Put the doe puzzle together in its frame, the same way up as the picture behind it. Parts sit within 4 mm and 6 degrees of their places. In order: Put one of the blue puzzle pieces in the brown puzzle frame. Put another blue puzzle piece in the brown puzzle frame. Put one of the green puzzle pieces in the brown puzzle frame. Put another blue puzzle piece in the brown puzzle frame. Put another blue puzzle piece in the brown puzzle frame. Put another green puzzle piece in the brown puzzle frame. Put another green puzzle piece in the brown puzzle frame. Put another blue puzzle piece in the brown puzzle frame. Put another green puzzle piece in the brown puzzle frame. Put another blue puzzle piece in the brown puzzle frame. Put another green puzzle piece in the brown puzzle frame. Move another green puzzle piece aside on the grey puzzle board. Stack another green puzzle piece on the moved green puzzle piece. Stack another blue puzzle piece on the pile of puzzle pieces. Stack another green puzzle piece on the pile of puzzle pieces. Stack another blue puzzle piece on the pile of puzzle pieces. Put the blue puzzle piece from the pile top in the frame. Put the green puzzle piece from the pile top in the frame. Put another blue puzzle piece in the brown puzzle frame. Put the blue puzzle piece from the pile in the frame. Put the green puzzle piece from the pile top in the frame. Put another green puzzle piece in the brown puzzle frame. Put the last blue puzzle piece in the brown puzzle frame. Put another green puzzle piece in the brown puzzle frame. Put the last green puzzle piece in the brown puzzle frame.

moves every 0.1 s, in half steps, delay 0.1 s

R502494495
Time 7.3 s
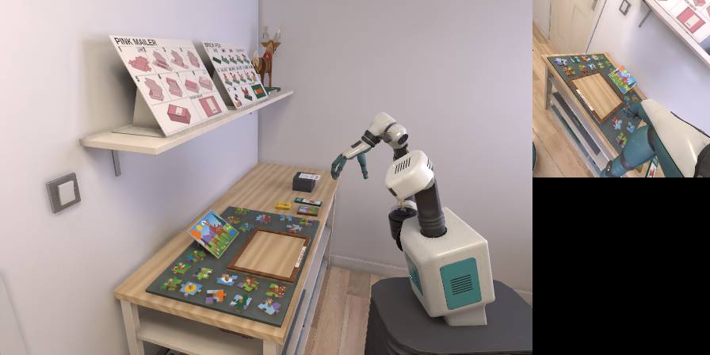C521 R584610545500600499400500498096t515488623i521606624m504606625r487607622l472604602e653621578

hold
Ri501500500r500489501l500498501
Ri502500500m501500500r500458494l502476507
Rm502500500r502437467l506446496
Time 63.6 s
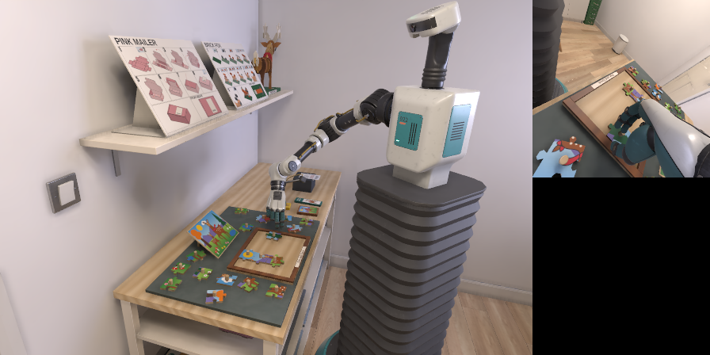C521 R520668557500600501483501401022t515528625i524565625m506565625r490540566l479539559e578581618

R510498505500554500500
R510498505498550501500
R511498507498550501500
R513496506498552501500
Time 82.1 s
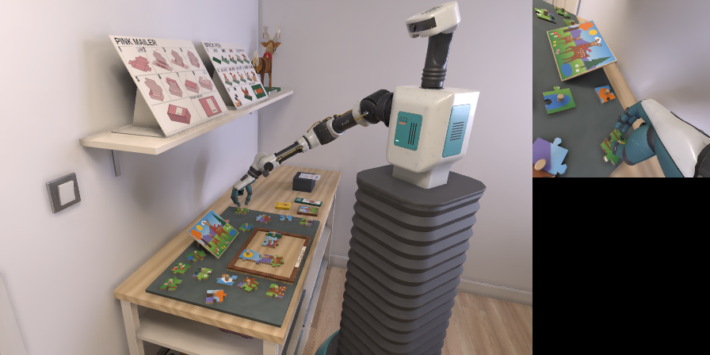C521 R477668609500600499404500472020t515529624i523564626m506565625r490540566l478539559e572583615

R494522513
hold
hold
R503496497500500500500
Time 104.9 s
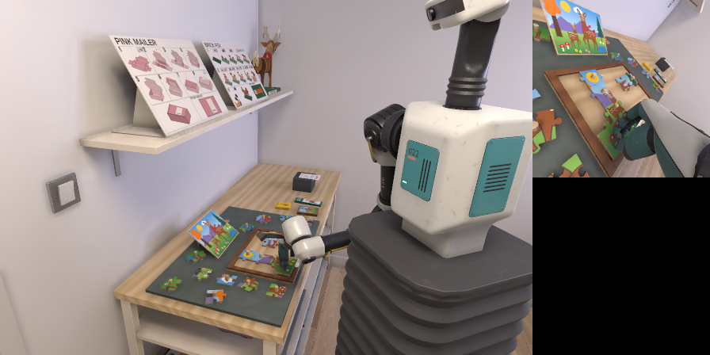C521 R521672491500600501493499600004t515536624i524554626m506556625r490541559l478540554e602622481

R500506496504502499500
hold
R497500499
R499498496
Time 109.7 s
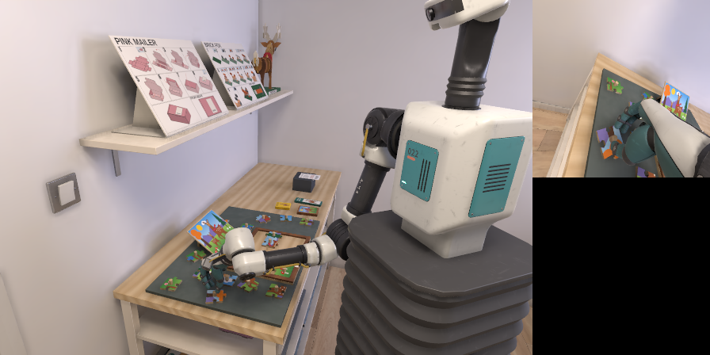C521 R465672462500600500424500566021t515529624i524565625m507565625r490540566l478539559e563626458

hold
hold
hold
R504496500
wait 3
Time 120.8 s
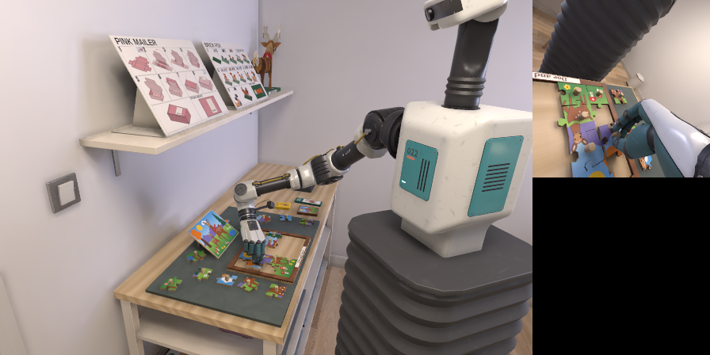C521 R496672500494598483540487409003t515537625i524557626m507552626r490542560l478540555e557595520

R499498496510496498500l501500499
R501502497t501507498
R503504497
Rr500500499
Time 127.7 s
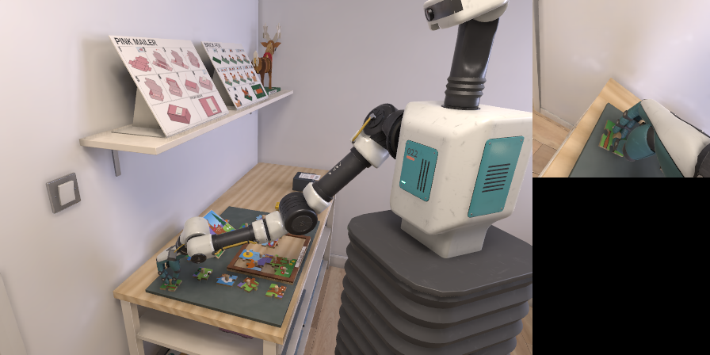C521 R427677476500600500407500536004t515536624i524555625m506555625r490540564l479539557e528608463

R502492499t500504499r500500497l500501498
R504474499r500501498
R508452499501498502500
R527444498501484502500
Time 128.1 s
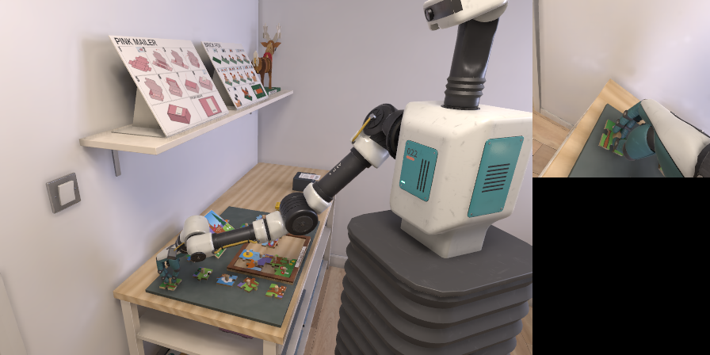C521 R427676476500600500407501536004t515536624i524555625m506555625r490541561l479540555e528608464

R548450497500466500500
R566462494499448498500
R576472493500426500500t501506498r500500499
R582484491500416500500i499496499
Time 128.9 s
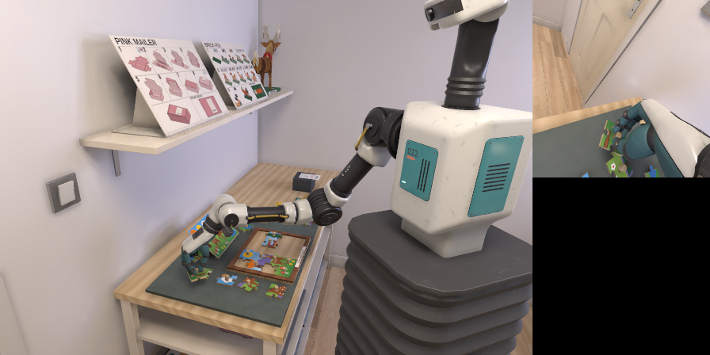C521 R451664474500600501408500461004t515536624i524555626m506555625r490541560l478540554e551616490

Rt500505499r500500499
Rl501500500
Rr500500501
R502498499i499497499l501499501
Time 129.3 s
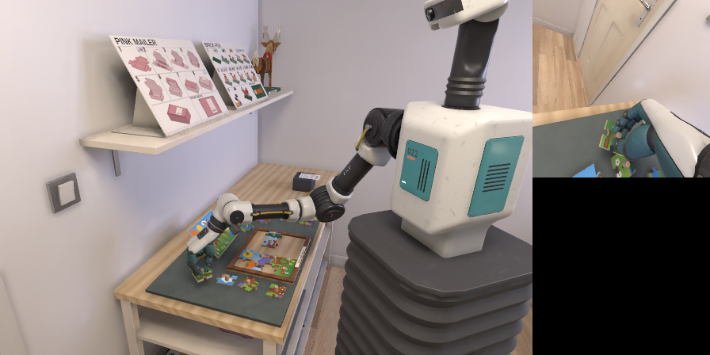C521 R454664474500600500410500457004t515536624i524555626m506555625r490542559l478541554e554615494

hold
B498498501
R501496497 B495495504
B490492508
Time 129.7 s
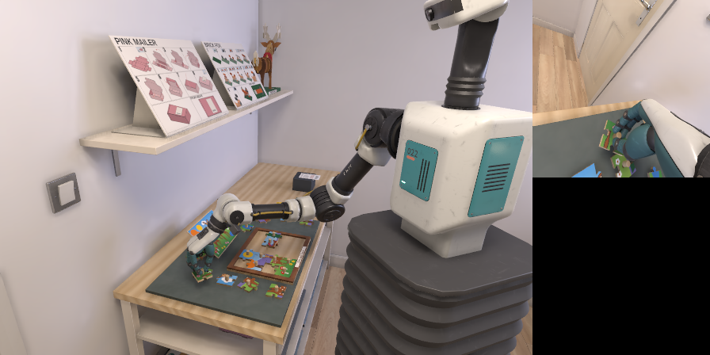C521 R454664474500600500410500457004t514536624i523555626m506555625r490542560l479540555e554615494

B486488512
B482484515
B479480518
B475477521
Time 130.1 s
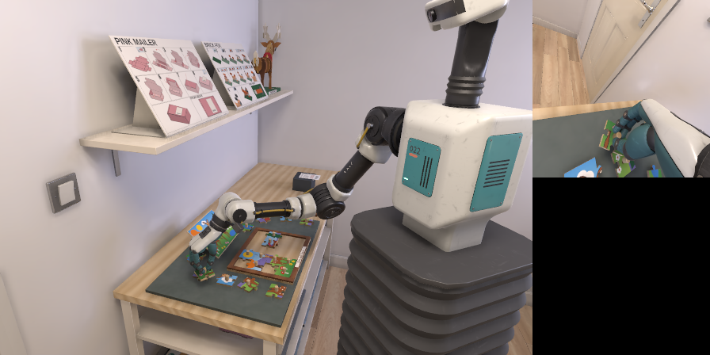C521 R456664476500600500411500453004t514536624i523555626m506555625r490542560l479540555e556615499

B473475524
B470473526
B468470527
B466469529
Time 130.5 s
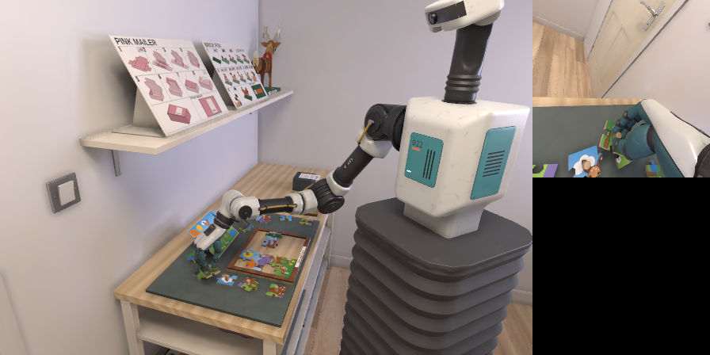C521 R459665480500600500415500447004t514536624i523555626m506555625r490542560l479540555e557615509

B465468530
B464467531
B464466531
B464466531
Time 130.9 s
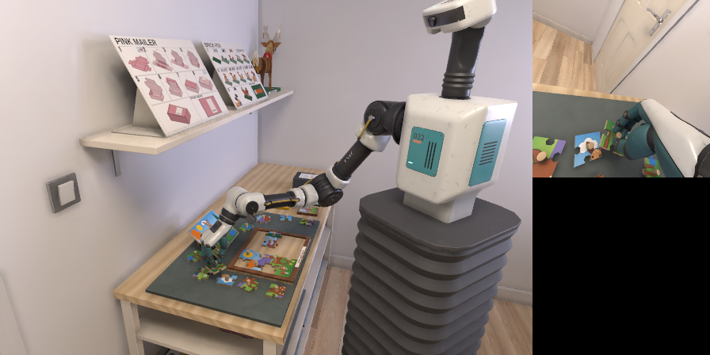C521 R464664485500600500420500440004t514536624i523555626m506555625r490542560l479540555e558615523

B465467530
B466469529
B468471527
B470472526
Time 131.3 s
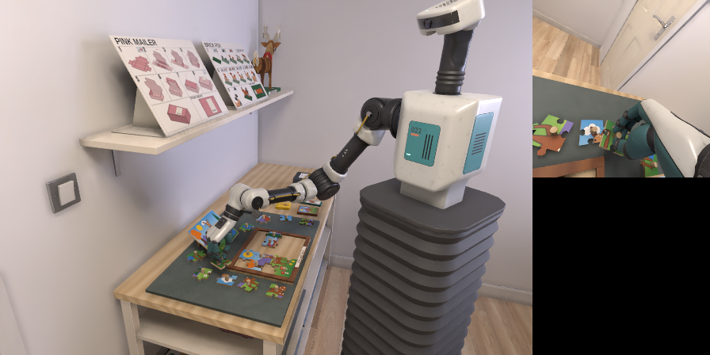C521 R468664491500600499425500433004t514536624i523555626m506555625r490542560l479540555e559615537

B473474523
B475477521
B479481518
B482484516
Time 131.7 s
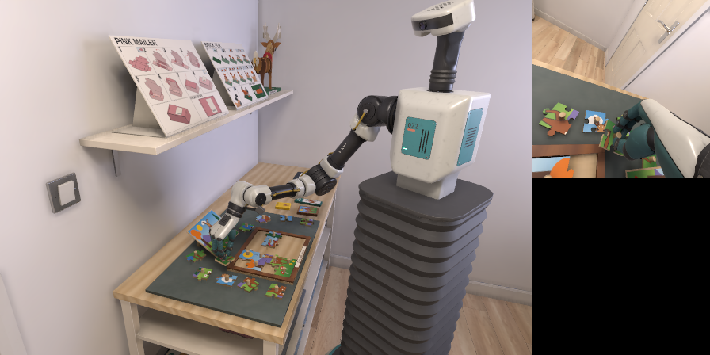C521 R470664496500600499430500429004t514536624i523555626m506555625r490542560l479540555e558615548

B486487512
B490491508
B494495505
hold
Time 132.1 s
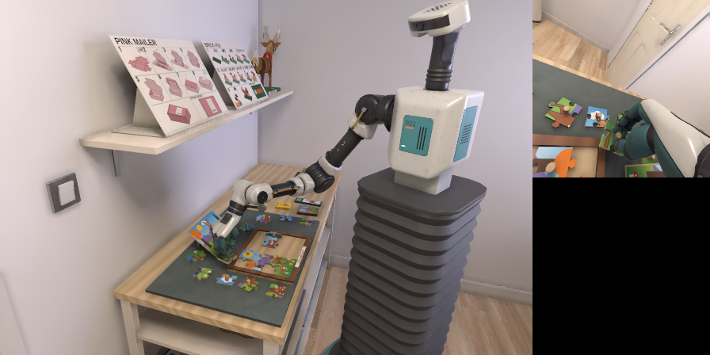C521 R471664498500600499432500426004t514536624i523555626m506555625r490542560l479540555e557615553

hold
hold
hold
hold
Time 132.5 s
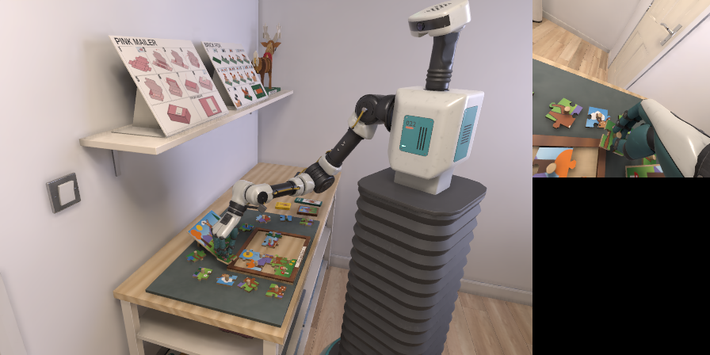C521 R471664497500600500432500426004t514536624i523555626m506555625r490542560l479540555e557615554

hold
hold
hold
R523496504500490500500
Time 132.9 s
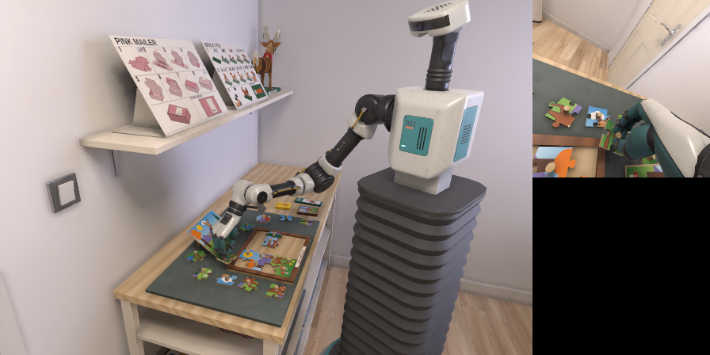C521 R471664498500600500432500426004t514536624i523555626m506555625r490542560l479540555e557615554

R545498513500474500500
R570498523500448500500
R583498529500424500500
R590498530500410500500t501506498
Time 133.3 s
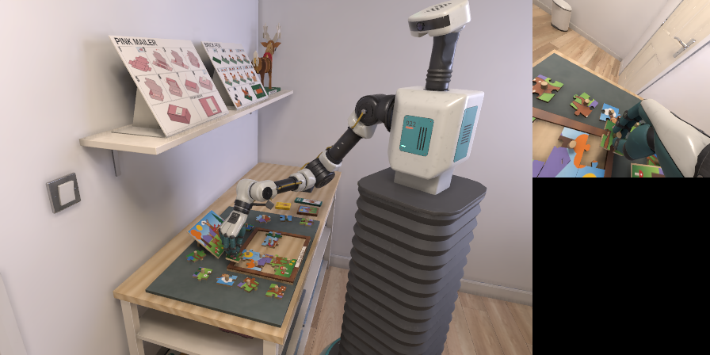C521 R480665501500600500451500413004t514536624i523555626m506555625r490542560l479540555e559613562

R592500530500406500500t501507498i500496499
R593500527499406498500r500500499
R593500527501404497500l500501499
R592500530501406497500i499496498
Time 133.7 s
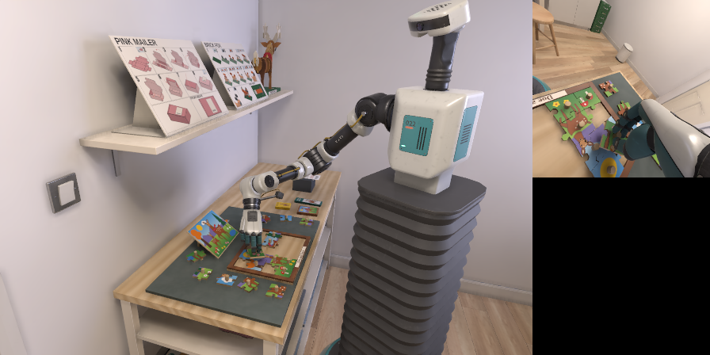C521 R498665507500600500512500401004t515536624i524555626m506555625r490542560l479540555e557604575

R592500530499406498500
R592500530499406498500
R590498528499408498500
R587500527501416497500
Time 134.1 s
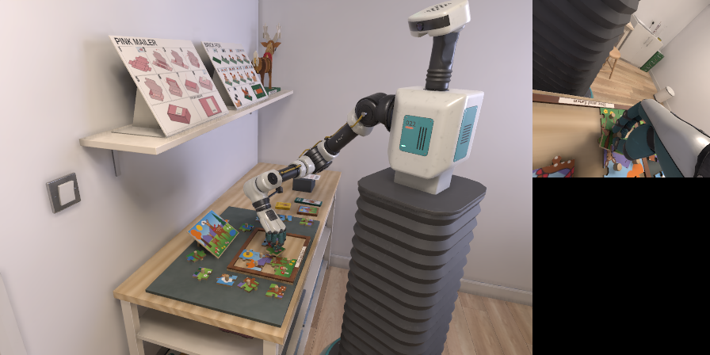C521 R516666513499600500569500427003t515536624i524555625m506555625r490542560l479541554e558604576

R578506526502432499500
R553520516502458499500
R526530507
R509528501t500505498i499496499
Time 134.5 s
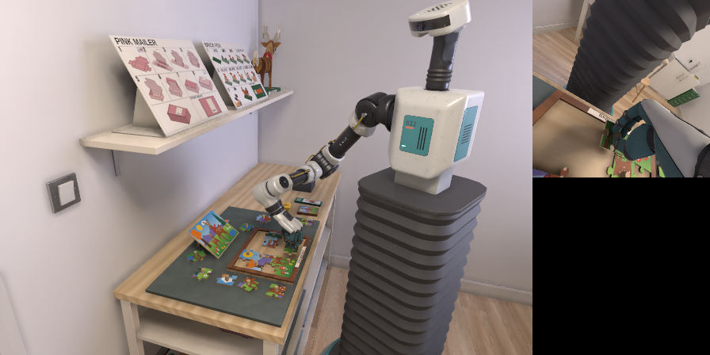C521 R529668517499600500592501460003t515536624i524555625m506555625r490542560l479541554e564608575

R502514499i499497499
R499504498l500499501
Rt501505499r500500501
hold
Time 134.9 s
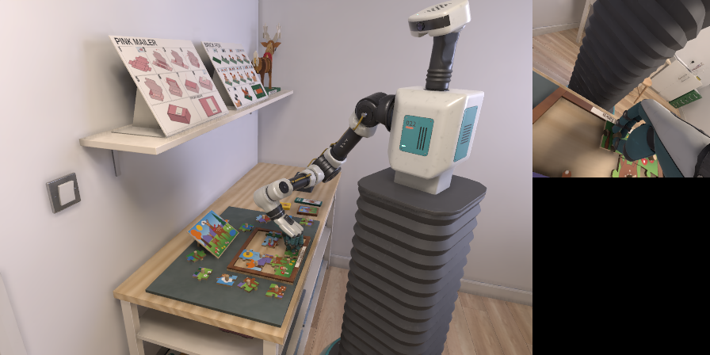C521 R530672517500600500592500460004t514536624i524555625m506555625r490542560l478540554e567611572

hold
hold
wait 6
R501498497499504498500
R501500497497512499500
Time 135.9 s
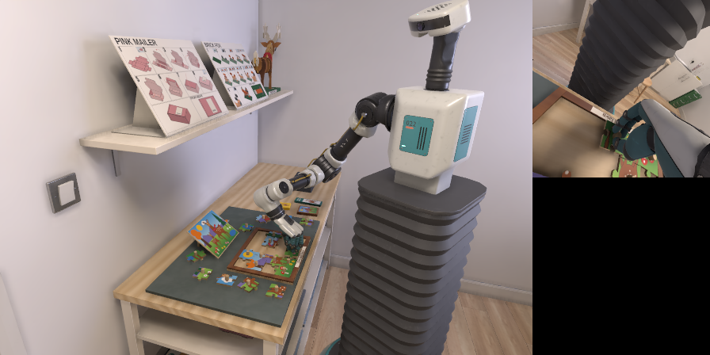C521 R530672517500600500592500460004t515536624i524555625m506555625r490542560l478540555e567611572

R501504497496514500500
R501506497
R501506497
hold
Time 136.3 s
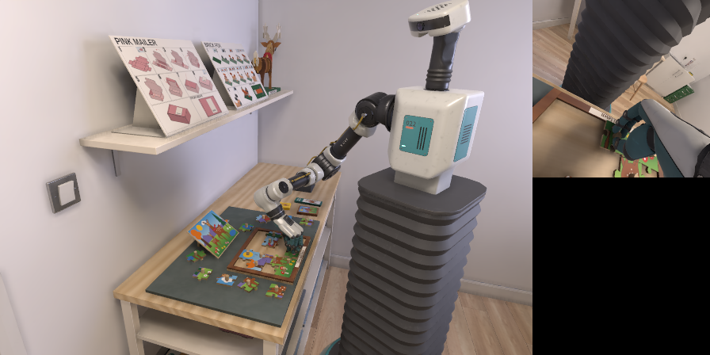C521 R530673517500600498589499454004t515536624i524555625m506555625r490542560l478540555e567610574

hold
R500498496
R501498497
R502500499
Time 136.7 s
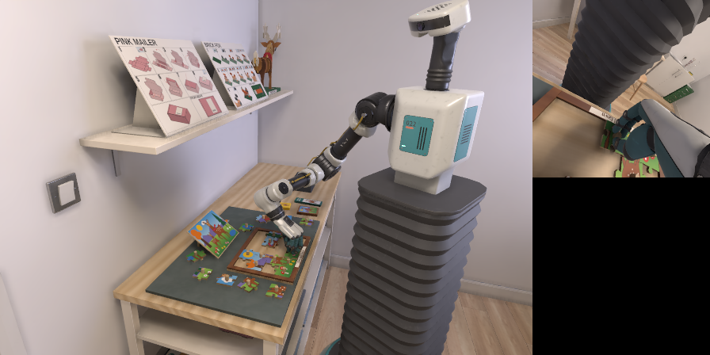C521 R530673517500600498589499454004t515536624i524555625m506555625r490542560l478540555e567610574

R503498501
R500498500
hold
R499498496
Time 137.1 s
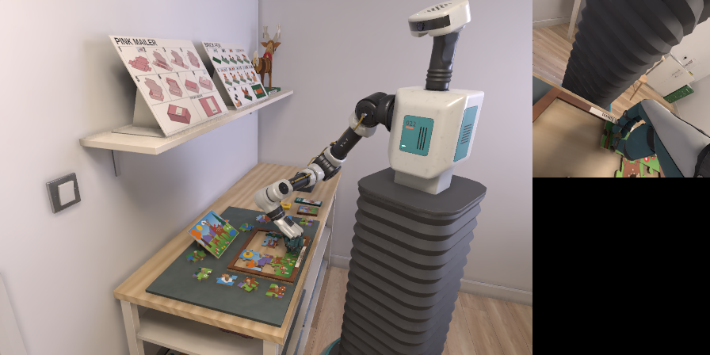C521 R530673517500600498589499454004t515536624i524555625m506555625r490542560l478540555e567610574

R500500496
R501502497
R502504499
R502504499
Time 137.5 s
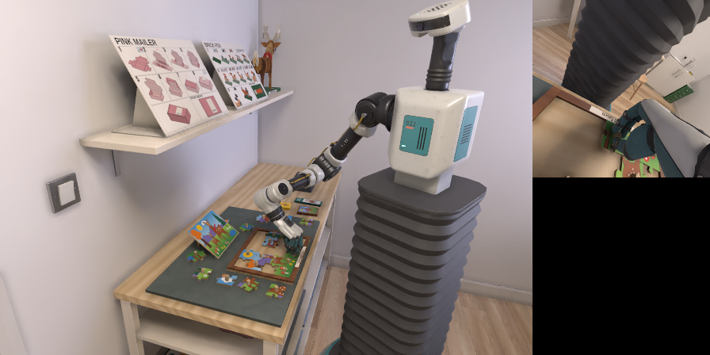C521 R530674517500600498589499454004t515536624i524555625m506555625r490542560l478540555e567610573

R501504497
R501500497
hold
Ri499496499
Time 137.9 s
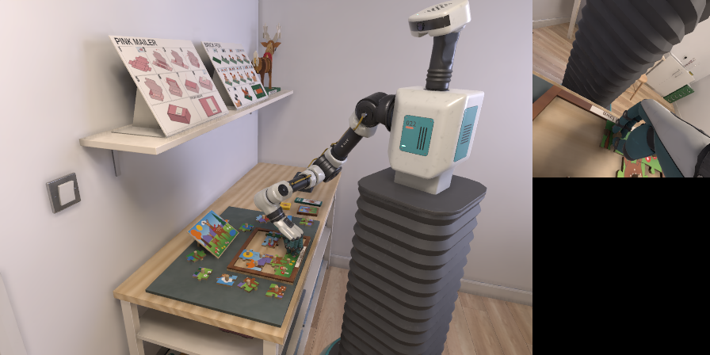C521 R530675517500600498589499454004t515536624i524555625m506554625r490542560l478540555e568611573

Rt501506498r500500499
Rt501507498l501501499
hold
Rt501505499i499497499l500500499
Rt500502500i500499500m500499500l500499500
Rt500499500i500501500m500501500l500499501
Rt500497500i500503500m500503500l500500501
Rt500495500i500505500m500506500
Rt500491500i500511500m500511500r500500502l500500502
Rt500495500i500508500m500508500l500500503
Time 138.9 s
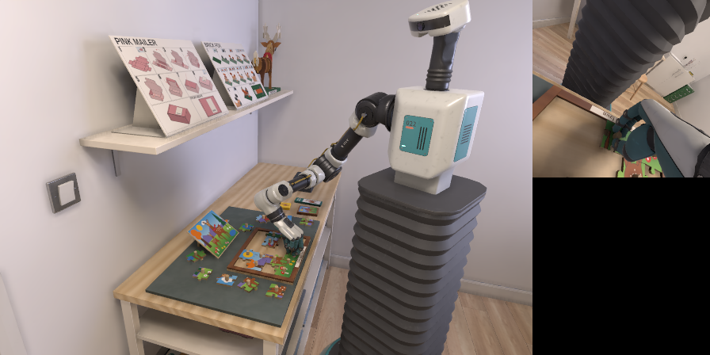C521 R530675517500600498589499454009t514533624i524558626m506557625r490542560l478540555e568611573

Rt501498500
Ri499500500r500500502
Rl500500502
R500494500r500500502
R499476503r500500502l501500501
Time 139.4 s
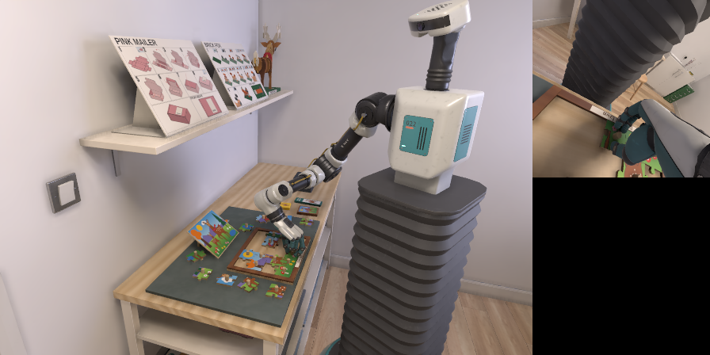C521 R530675517500600498589499454022t515528625i524565626m506565625r490542563l478540558e568611573

R497456510l501499501
R485458540500502500500
R472472573500504500500r500499501
R459488595500512500500
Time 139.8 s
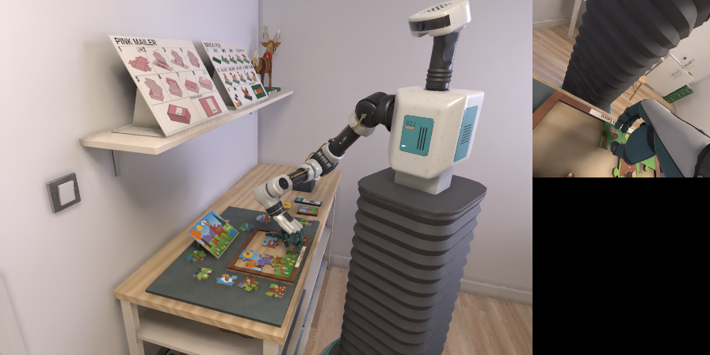C521 R529669520500600498588499453021t515528625i523565626m506565625r490541565l479539560e564604579

R450494595499518498500r500499501
R443498592502528499500
R436496586502536499500
R430496582502546499500
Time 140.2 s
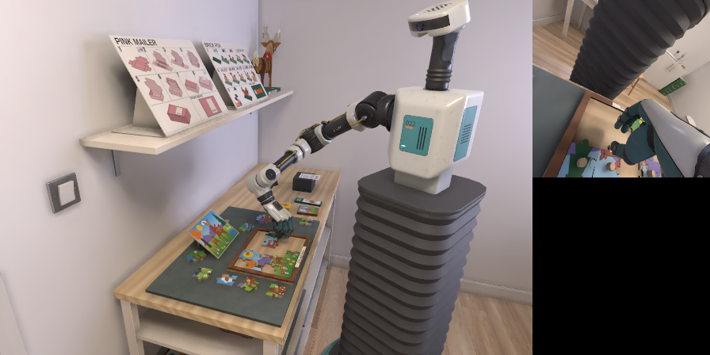C521 R519668539500600498582499443021t515528625i523565626m506565625r490540566l479539560e554584592

R424496577500554500500
R420498573501564502500
R417498569503572501500
R415498564502578499500
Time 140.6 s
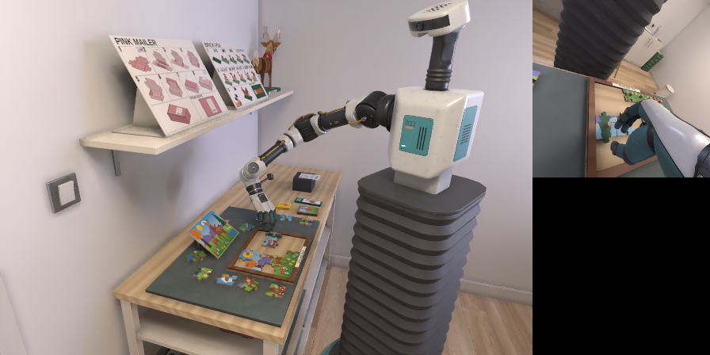C521 R504668555500600499557499418021t515528625i523565626m506565625r490540566l479539560e549573593

R413496558500584500500
R415496551500588500500
R417496546502590499500
R421498540502590499500
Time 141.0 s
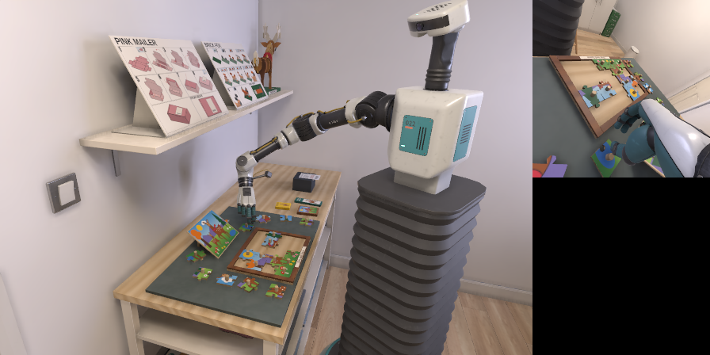C521 R486668567500600499504499400021t515528625i523565626m506565625r490540566l479539560e547573592

R424498537503590501500
R429498533503588501500
R434496529503584501500
R445498523501576502500
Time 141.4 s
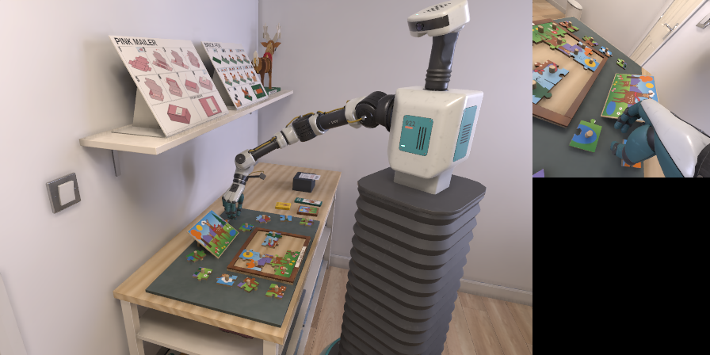C521 R473668575501600500452500413021t515528625i523565626m506565625r490540566l479539560e547574592

R451498518501566502500
R458498514501550502500
R461500510501536502500
R473512508501520502500
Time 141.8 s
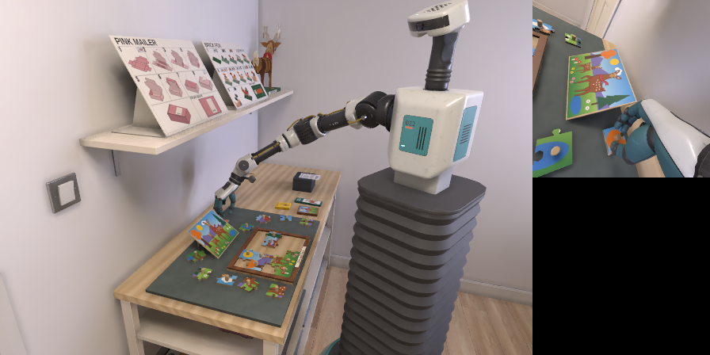C521 R460668581501600499414500449021t515528625i523565626m506565625r490540566l479539560e549577591

R486524503
R497518497
hold
R503496497503500501500
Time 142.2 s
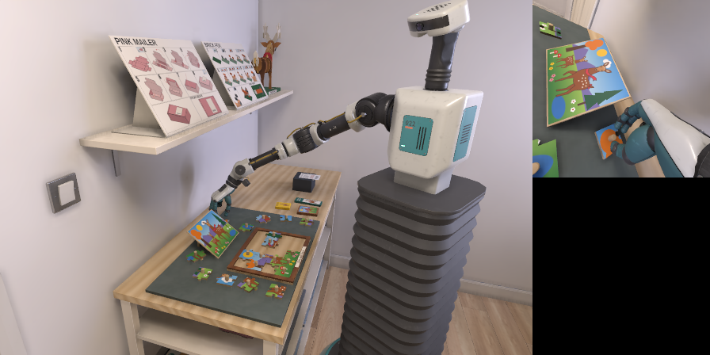C521 R456672583500600499410500457021t515528625i523565626m506565625r490540566l479539560e548585585

hold
hold
hold
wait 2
R504494494
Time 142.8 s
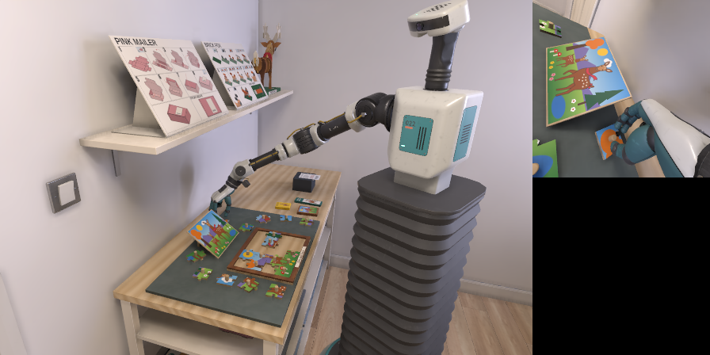C521 R456672583500600500410500457021t515528625i523565626m506565625r490540566l479539560e548586585

hold
hold
R503494497
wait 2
R504504499t500505500i500494500m500495500
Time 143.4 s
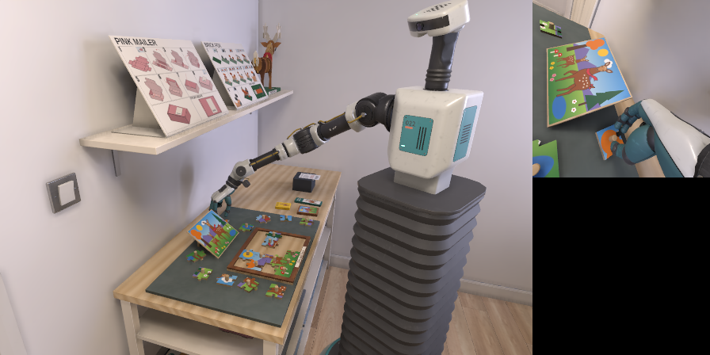C521 R456672582500600500410500457021t515528625i523565626m506565625r490540566l479539560e548585586

R504514499
R504518499t500505500i500494500m500495500
R501514497t500505500i500494500m500495500
R503508497t500505500i500494500m500495500
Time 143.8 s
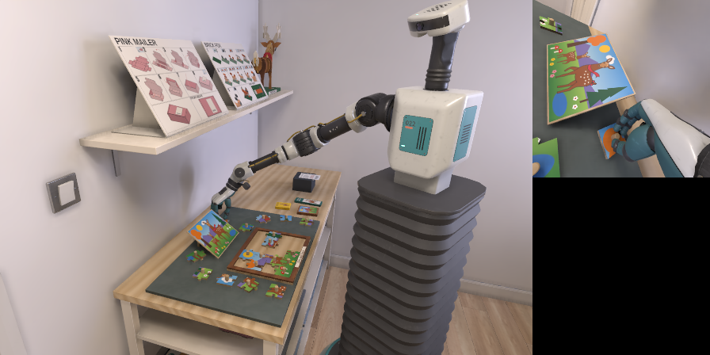C521 R456675583500600500410500457011t515534625i523558626m506560625r490540566l479539560e547588583

Rt500505500i500493500m500495500
Rt500501499i500497499m500500499
Rt500505498i499497498m500498499r500500499l500500499
R504496499t500507497m500497498r500500497l500500497
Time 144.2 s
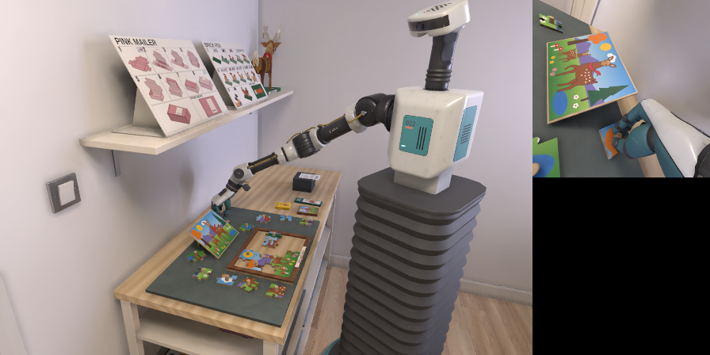C521 R456676583500600500410500457005t515535625i524553626m506557625r490540566l479539560e547589582

Rt501507498m500497499
Rt501506499i500498499r500500497
R503490497t501505499l501501498
R507470497i500497499r499501498
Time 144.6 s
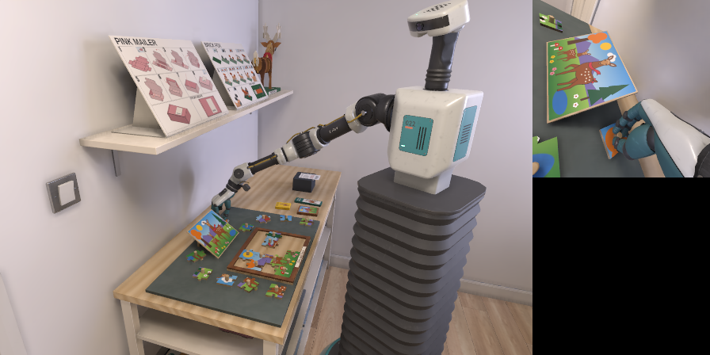C521 R456677583500600500410500457004t515537624i524554626m506557625r490540562l479539557e547589582

R511450496500502500500
R522444492500506500500
R531454486500512500500
R532472484500518500500
